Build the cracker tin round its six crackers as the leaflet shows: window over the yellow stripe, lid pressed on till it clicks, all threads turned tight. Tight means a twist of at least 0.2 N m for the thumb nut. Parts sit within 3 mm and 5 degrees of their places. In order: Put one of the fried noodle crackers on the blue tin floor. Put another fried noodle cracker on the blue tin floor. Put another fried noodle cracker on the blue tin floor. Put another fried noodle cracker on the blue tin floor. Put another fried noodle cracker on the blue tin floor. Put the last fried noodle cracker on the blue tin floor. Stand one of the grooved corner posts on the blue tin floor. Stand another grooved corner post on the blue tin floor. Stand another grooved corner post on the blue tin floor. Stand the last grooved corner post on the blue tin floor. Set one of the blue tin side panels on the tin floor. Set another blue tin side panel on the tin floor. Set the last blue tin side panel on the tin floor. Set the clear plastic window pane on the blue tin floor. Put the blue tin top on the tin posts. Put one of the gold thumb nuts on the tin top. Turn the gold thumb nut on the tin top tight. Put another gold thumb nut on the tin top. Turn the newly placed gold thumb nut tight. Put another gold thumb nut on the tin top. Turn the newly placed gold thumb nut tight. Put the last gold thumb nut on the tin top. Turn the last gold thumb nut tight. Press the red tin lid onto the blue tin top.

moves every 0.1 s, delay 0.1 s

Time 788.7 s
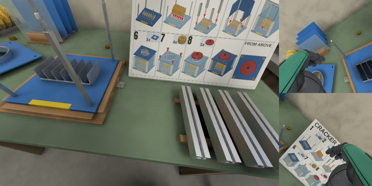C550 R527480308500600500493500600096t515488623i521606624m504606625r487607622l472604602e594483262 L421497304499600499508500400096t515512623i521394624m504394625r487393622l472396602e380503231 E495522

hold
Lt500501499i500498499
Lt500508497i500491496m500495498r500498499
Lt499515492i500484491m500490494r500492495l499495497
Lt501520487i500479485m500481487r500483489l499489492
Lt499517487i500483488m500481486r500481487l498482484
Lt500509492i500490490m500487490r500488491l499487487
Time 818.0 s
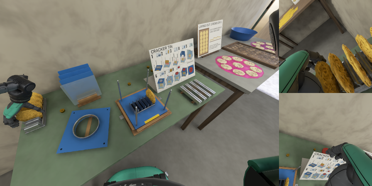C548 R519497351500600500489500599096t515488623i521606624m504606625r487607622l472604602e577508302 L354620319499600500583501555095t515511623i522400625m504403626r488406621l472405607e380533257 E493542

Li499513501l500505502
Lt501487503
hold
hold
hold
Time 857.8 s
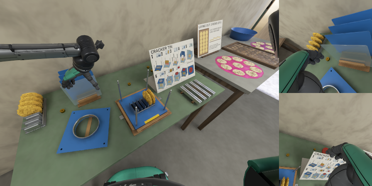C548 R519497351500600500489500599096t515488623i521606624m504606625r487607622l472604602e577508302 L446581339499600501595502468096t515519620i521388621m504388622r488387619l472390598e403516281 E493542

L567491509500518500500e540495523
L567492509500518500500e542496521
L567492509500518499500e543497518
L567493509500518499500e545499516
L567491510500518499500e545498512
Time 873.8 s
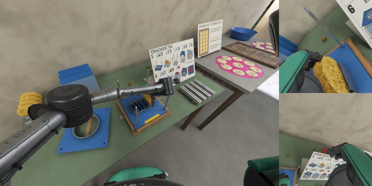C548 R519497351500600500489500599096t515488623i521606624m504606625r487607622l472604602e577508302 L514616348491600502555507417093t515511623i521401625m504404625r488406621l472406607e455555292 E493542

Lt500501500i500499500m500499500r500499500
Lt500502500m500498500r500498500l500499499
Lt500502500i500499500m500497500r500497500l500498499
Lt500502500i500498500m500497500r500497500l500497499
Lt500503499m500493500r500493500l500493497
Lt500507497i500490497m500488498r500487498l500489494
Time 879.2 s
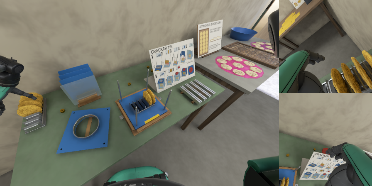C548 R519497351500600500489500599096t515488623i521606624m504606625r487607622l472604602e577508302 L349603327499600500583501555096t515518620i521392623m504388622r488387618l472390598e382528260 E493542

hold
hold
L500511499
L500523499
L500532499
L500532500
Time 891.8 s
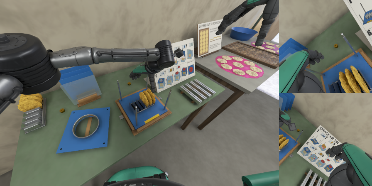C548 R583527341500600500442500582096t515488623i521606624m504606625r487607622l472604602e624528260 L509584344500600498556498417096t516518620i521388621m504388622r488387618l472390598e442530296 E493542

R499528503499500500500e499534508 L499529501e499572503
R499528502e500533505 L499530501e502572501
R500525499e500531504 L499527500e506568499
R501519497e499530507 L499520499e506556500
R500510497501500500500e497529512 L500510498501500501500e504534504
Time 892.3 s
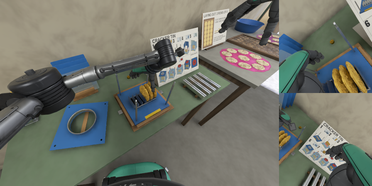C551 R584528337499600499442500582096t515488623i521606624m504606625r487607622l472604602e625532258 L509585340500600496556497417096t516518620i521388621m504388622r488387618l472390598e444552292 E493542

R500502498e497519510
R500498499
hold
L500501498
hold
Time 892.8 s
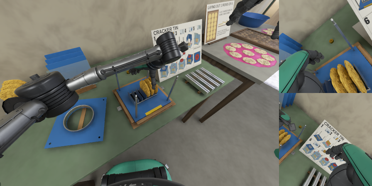C552 R584524335499600500442499582096t515488623i521606624m504606625r487607622l472604602e624532260 L510582338499600498556498417096t516518620i521388621m504388622r488387618l472390598e444550292 E493542

L500499501
L500487501e498486504
L499472500e496470508
L497453499e493451509
L492442499500498500500e491440506
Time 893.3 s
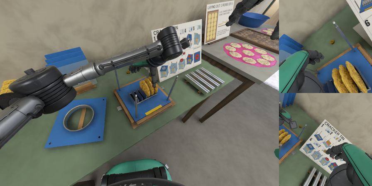C552 R584524335499600500442500582096t515488623i521606624m504606625r487607622l472604602e624532260 L509575338499600497556498417096t516518620i521388621m504388622r488387618l472390598e443539294 E493542

L478442498500493500500e481437500
L461452497500489500500e471443494
L445470496500485500500e459458489
L436487496500483500500e452468484
L431500495500481500500e452472480
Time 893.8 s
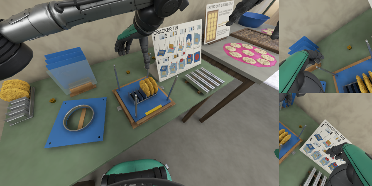C552 R584524335499600500442500582096t515488623i521606624m504606625r487607622l472604602e624532260 L489553337499600498571499429096t516518620i521388621m504388622r488387618l472390598e427515291 E493542

Re500501500 L431504495500481500500e454469474
L431505495500481501500e460466470
L432506495499481501500e464468467
Re500498499 L432505495499481501500e471471467
L432505495500481500500e472481469
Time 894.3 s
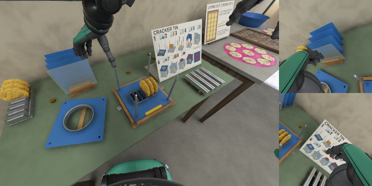C552 R584524335499600500442500582096t515488623i521606624m504606625r487607622l472604602e624532260 L454555334500600498590500456096t516518620i521388621m504388622r488387618l472390598e407499276 E493542

L431505495500481501500e470496473
L431506495500481501500e470506476
L431505496500481501500e472511478
L432505496500481501500e475511478
L433506495500481501500e478511479
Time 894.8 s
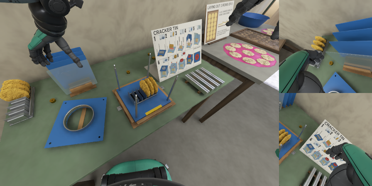C552 R584524335499600500442500582096t515488623i521606624m504606625r487607622l472604602e624532259 L423557333500600499599500485096t516518620i521388621m504388622r488387618l472390598e393501263 E493542

L432505495500481501500
L432505495501482501500
L432506495500482501500
L432506495500481501500e490510489
L432506495500481501500e492510491
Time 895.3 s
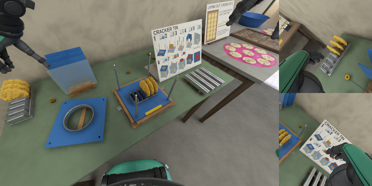C552 R584524335499600500442500582096t515488623i521606624m504606625r487607622l472604602e624532259 L389560331500600499599500517096t516518620i521388621m504388622r488387618l472390598e384507255 E493542

L432505495501481501500e494510495
L433506495501481501500e497510501
L435512496501482501500e501508508
L440523496500484501500
L456538498500488501500
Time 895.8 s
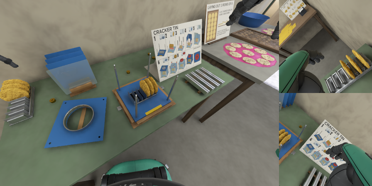C552 R584524335499600500442500582096t515488623i521606624m504606625r487607622l472604602e624532259 L353566328500600499587500550096t516518620i521388621m504388622r488387618l472390598e383512256 E493542

L474549499501493501500
L490546501501497502500
L497533501
L501517501
hold
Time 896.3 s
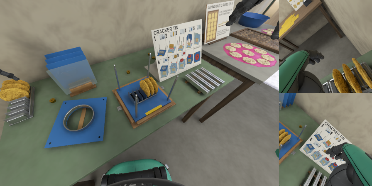C552 R584524335499600500442500582096t515488623i521606624m504606625r487607622l472604602e624532259 L346585328498600500583501555096t516518620i521388621m504388622r488387618l472390598e384520259 E493542

L501501500
hold
hold
L500511499
L499522499
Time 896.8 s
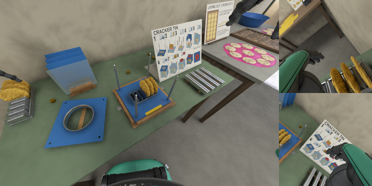C552 R584524335499600500442500582096t515488623i521606624m504606625r487607622l472604602e624532259 L346588328498600500583501555096t516518620i521388621m504388622r488387618l472390598e384520259 E493542

L499531499
L499531500
L500529500
L500523500
L500513499
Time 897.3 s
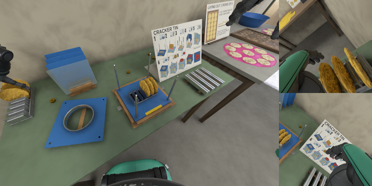C552 R584524335499600500442500582096t515488623i521606624m504606625r487607622l472604602e624532259 L345601328498600500583501555096t516518620i521388621m504388622r488387618l472390598e385526262 E493542

hold
hold
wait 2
L500500500t499496502i500503502m500503502r500503502l500503502
Lt499491504i500509504m500509503r500509503l500507505
Lt500488504i500513504m500512503r500513503l500510506
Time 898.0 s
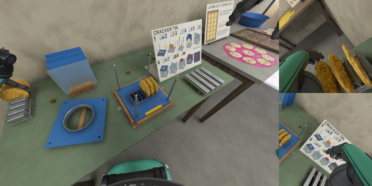C552 R584524335499600500442500582096t515488623i521606624m504606625r487607622l472604602e624532259 L345602327498600500583501555096t515517621i521389622m504389623r488389619l472392599e385527262 E493542

Lt500488502i500512502m500512501r500512501l500509505
Lt500502500i500496499m500506501r500506500l500507504
Lt500505499m500505500r500504500l500503502
Lt500502500i500508502m500499500r500505500l500504502
Lt500491503i500516503m500503500r500502500l500501500
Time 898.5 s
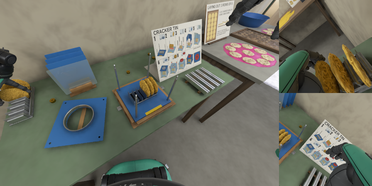C552 R584524335499600500442500582096t515488623i521606624m504606625r487607622l472604602e624532259 L345602327498600500583501555096t515513622i521392624m504403625r488403621l472403606e385527262 E493542

Lt500486504i500516502m500503500r500505500l500503501
Lt500484504i499509501m500504500l500503501
Lt501487503i499510501
Lt501488503i499512502
Li499513502
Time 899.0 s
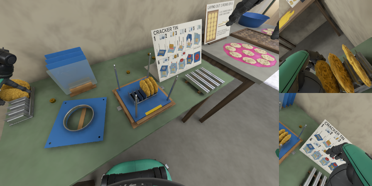C552 R584524335499600500442500582096t515488623i521606624m504606625r487607622l472604602e624532259 L345602328498600500583501555093t515510624i521399624m504406625r488409621l472408608e385527262 E493542

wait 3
L500499500
L500496500
L500491500
L500479500
L501465500
L502448500
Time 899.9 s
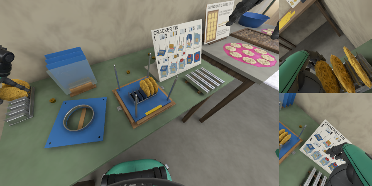C552 R584524335499600500442500582096t515488623i521606624m504606625r487607622l472604602e624532259 L345596328498600500583501555093t515510624i521399624m504406625r488409621l472408608e384524260 E493542

L507438500499502500500
L523440501499506500500e496476487
L541450502499511500500e497478485
L558467503500516500500e496485486
L567481503500519500500e498489491
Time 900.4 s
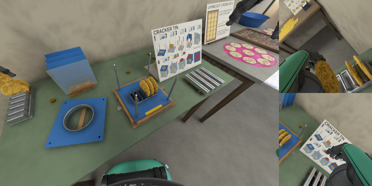C552 R584524335499600500442500582096t515488623i521606624m504606625r487607622l472604602e624532259 L360568329498600501590502544093t515510624i521399624m504406625r488409621l472408608e382514254 E493542

L571491503499520499500
L572492504499521499500
L573492504499521499500
L573493504499521500500e510490513
L573493504499520499500t501490502i500513502e514488518
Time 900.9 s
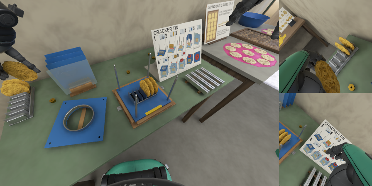C552 R584524335499600500442500582096t515488623i521606624m504606625r487607622l472604602e624532259 L395564330498600500599502510093t515510624i521399624m504406625r488409621l472408608e384510256 E493542

L574493504500521499500e516487519
L574493504500521499500e520486522
L573493503500521499500e526478522
L573492503499520499500e530477523
L572492503499520499500e532482524
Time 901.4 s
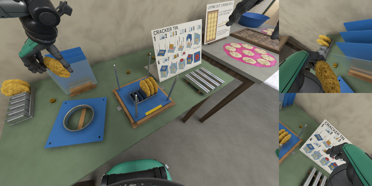C552 R584524335499600500442500582096t515488623i521606624m504606625r487607622l472604602e624532259 L428560331498600501597502478092t515510623i522400624m504407625r488409621l472408608e395501266 E493542

L573492504500521499500e534488525
L572493504500521499500e536490524
L572493503500520499500e538492523
L572492503500520499500e541493522
L572492503500521499500e542494519
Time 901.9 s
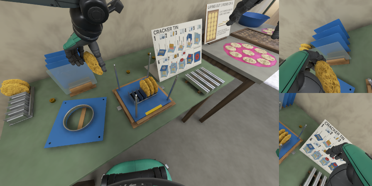C552 R584524335499600500442500582096t515488623i521606624m504606625r487607622l472604602e624532259 L464556333499600501584501446092t515510623i522400624m504407625r488409621l472408608e414496278 E493542

L572493503500521499500e543496517
L571498503500520499500e545500516
L567506504500519499500e544505515
L551528503500515499500e534517516
L532546502501510499500e520527516
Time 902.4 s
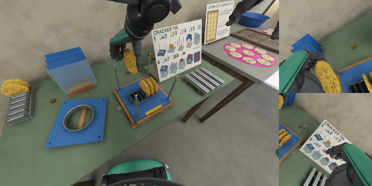C552 R584524335499600500442500582096t515488623i521606624m504606625r487607622l472604602e624532259 L501559334499600500559501419092t515510623i522400624m504407625r488409621l472408608e435497286 E493542

L514547501e511524512
L503535501
L499518501
L499507500500500500500
hold
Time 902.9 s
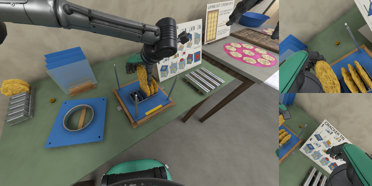C552 R584524335499600500442500582096t515488623i521606624m504606625r487607622l472604602e624532259 L505573334500600501556501417092t515510623i522400624m504407625r488409621l472408608e439505290 E493542

hold
hold
L498512501499500500500
L498526502497500500500
L498538502
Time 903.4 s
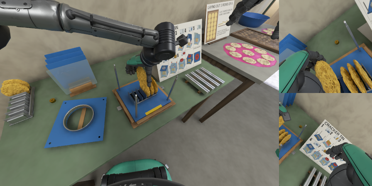C552 R584524335499600500442500582096t515488623i521606624m504606625r487607622l472604602e624532259 L504578335499600499556499417092t515510623i522400624m504407625r488409621l472408608e439507291 E493542

L499542501e507519506
L500537500e506514504
L500529499
L500522499
L500518500
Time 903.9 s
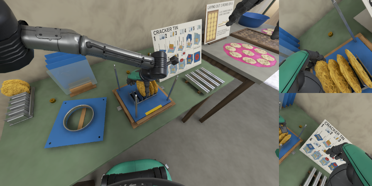C552 R584524335499600500442500582096t515488623i521606624m504606625r487607622l472604602e624532259 L504595335499600498556498417092t515510623i522400624m504407625r488409621l472408608e441515293 E493542

L500510500
hold
hold
hold
Lt501491503i498513502
L500500499
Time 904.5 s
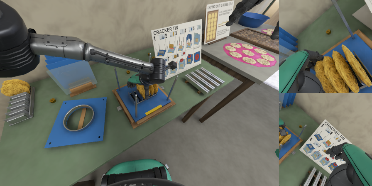C552 R584524335499600500442500582096t515488623i521606624m504606625r487607622l472604602e624532259 L504598335500600498556499417094t515512623i521400624m504407625r488409621l472408608e442517293 E493542

hold
hold
hold
Lt500495501i500506501
Lt500501500i500501500
Li500499500m500499500r500499500l500499500
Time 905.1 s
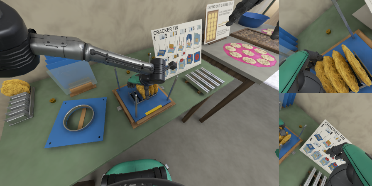C552 R584524335499600500442500582096t515488623i521606624m504606625r487607622l472604602e624532259 L504598334499600498556499417096t515513623i520399624m504407625r488409621l472408608e442517293 E493542

Lt500502499i500498500m500498500r500498500
Lt500501499i500498500m500497500r500497500l500498499
Lt500503498i500498500m500496500r500496500l500497499
Lt500508495i500491497m500487499r500491500l500492496
Lt500508495i500491496m500484496r500481497l500486493
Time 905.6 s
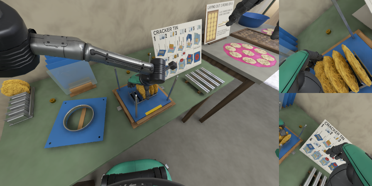C552 R584524335499600500442500582096t515488623i521606624m504606625r487607622l472604602e624532259 L504598334499600498556499417096t516516621i520394623m504400625r488403622l472405607e442517293 E493542

Lt500504497r500485497l500486491
Lt500500501i501498499m500494498r500490497
Lt500497502l499494496
hold
L500495500
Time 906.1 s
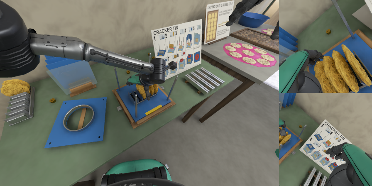C552 R584524335499600500442500582096t515488623i521606624m504606625r487607622l472604602e624532259 L504598334499600498556499417096t516519619i521388621m504387622r488387618l472392600e442517293 E493542

L500486501
L500471501
L500455500e494476494
L500441500
L500433500t499500500
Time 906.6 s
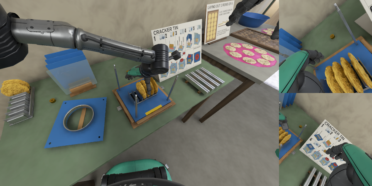C552 R584524335499600500442500582096t515488623i521606624m504606625r487607622l472604602e624532259 L504582335500600498556499417096t516518620i521388621m504387622r488387618l472391599e439509291 E493542

L495432499499499500500e491472489
L485434499500496500500e485471486
L468447499500491500500e477477486
L449468499501486500500e465487486
L435489499501482500500e458494485
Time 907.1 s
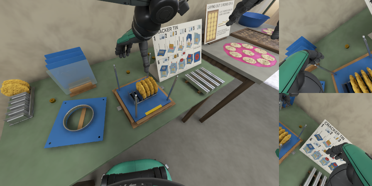C552 R584525335499600500442499582096t515488623i521606624m504606625r487607622l472604602e624532259 L489553335500600499567499426096t515518620i521388621m504387622r488387618l472391599e429497285 E493542

L429501499501481501500e455501484
L428504500501480501500e456503482
L429506499501480501500e458506481
L429506499501480500500e459507478
L429507498501480501500e463509478
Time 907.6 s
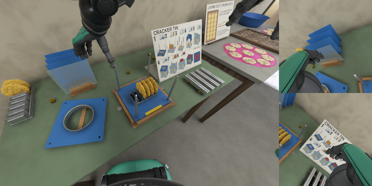C552 R584525335499600500442500582096t515488623i521606624m504606625r487607622l472604602e624532259 L454555335500600502588500452096t515518620i521388621m504387622r488387618l472391599e407498275 E493542

L429506499501480501500e466510477
L430505499501480501500e469509476
L430505499501480500500e471511476
L430505499501481501500e475512478
L429506498501481501500e478511478
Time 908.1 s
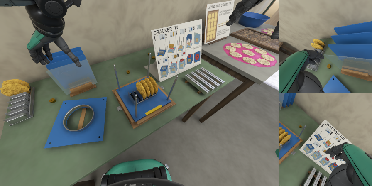C552 R584524335499600500442500582096t515488623i521606624m504606625r487607622l472604602e624532259 L418558335499600503599502484096t515518620i521388621m504387622r488387618l472391599e391504263 E493542

L429506499502480501500e481512480
L430505499502480500500e484511482
L430506499501480501500e488510486
L430505499502481501500e491509490
L430505499502481501500e493508492
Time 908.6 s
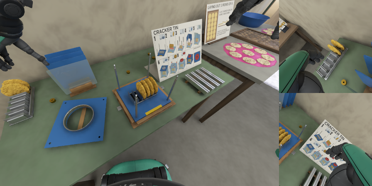C552 R584524335499600500442500582096t515488623i521606624m504606625r487607622l472604602e624532259 L386560334497600505599502515096t515518620i521388621m504387622r488387618l472391599e384509255 E493542

L431505499502481500500e496507497
L430505498501480501500e500506503
L432510499501481501500e503508509
L434516500502481501500e506509516
L446529500502485501500
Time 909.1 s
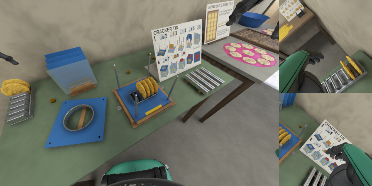C552 R584524335499600500442500582096t515488623i521606624m504606625r487607622l472604602e624532259 L352565334496600506588501547096t515518620i521388621m504387622r488387618l472391599e384513257 E493542

L464544500501490501500
L482550500501495501500
L494541502
L500525502
L501511501
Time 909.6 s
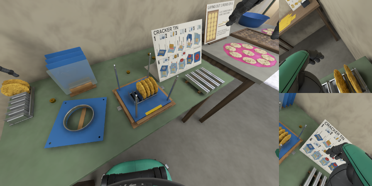C552 R584524335499600500442500582096t515488623i521606624m504606625r487607622l472604602e624532259 L342584334495600507583501555096t515518620i521388621m504387622r488387618l472391599e386521262 E493542

hold
hold
hold
L500510501
L500522503
L500531503
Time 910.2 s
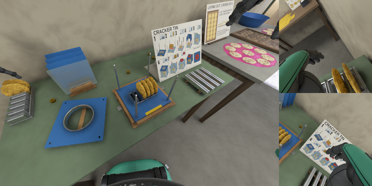C552 R584524335499600500442500582096t515488623i521606624m504606625r487607622l472604602e624532259 L341589334494600507583501555096t515518620i521388621m504387622r488387618l472391599e386524263 E493542

L499532503e506511510
L499528502
L499522502
L500512501
L500505500
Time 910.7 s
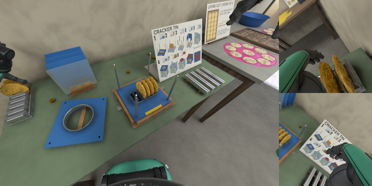C552 R584524335499600500442500582096t515488623i521606624m504606625r487607622l472604602e624532259 L341601335495600507583501555096t515518620i521388621m504387622r488387618l472391599e389528267 E493542

hold
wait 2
Lt500498501i500504502m500504502r500503502l500506504
Lt500493504i500509504m500509503r500508503l500510506
Lt500490505i500512505m500513503r500512503l500512507
Lt500489504i500511503m500512502r500512502
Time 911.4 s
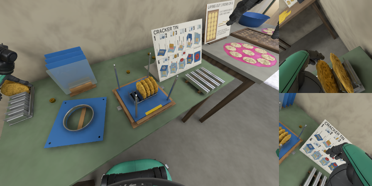C552 R584524335499600500442500582096t515488623i521606624m504606625r487607622l472604602e624532259 L341601335494600507583501555096t515513623i521396624m504396625r488395621l472400605e388528267 E493542

Lt500489501i500508501m500506500r500507501l500502501
Lt500502500i499502501m500504500r500505500l501501500
Lt501500500i499503501m500499500r500504500
Lt501496502i499507502m500499500
Lt500488504i500508502m500501500l499498499
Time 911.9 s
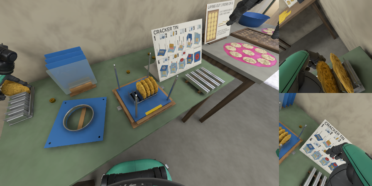C552 R584524335499600500442500582096t515488623i521606624m504606625r487607622l472604602e624532259 L341601335494600507583501555096t515512623i521398625m504402626r488404622l473407607e388528267 E493542

Lt500487503
Lt500487503r500501500l499498499
Lt500490502i500510502
Lt500492502
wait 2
Lt501490503
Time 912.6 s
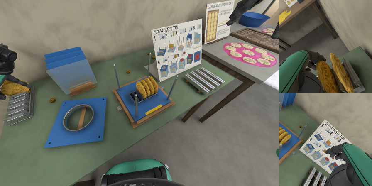C552 R584524335499600500442500582096t515488623i521606624m504606625r487607622l472604602e624532259 L341601335494600507583501555095t514511623i522398625m504404625r488406622l473409608e388528267 E493542

hold
L500497500
L499493500
L499480500
L500467500
L501450500t500490502i499510501m500503500r500502500l499498499
L502438500r500503500
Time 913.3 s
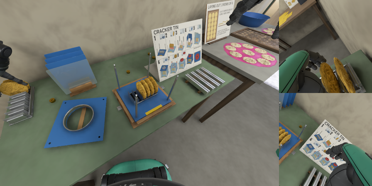C552 R584524335499600500442500582096t515488623i521606624m504606625r487607622l472604602e624532259 L341592335494600507583501555090t515507625i522400626m504404625r488406622l473409608e387524265 E493542

L506432499500502500500m500503500l499499500e497472490
L515434499500504500500t501490502e497471489
L532444499499509500500e496475485
L548458499499514500500t501489502i499511501m500502500r499502500e493482480
L561476499499517500500e493487481
